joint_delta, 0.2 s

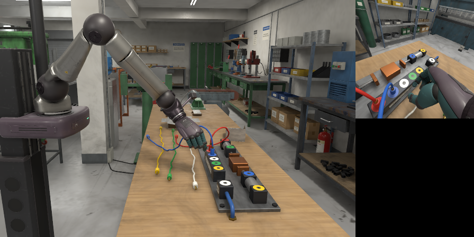R joints 31 54 42 101 68 -45 -29, 651 -38 101, 36 24 -90, 51 -86 -2, 8, tips 15 31 124, 15 64 125, 7 44 74, -10 40 65, -22 39 59. Torso joints 770. Base. Camera 604 -1061 450, -4 97 -22, 100 5 1

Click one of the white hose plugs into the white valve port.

R507489486479579536316501t500499500i500499500m500500500r500500501l501500499
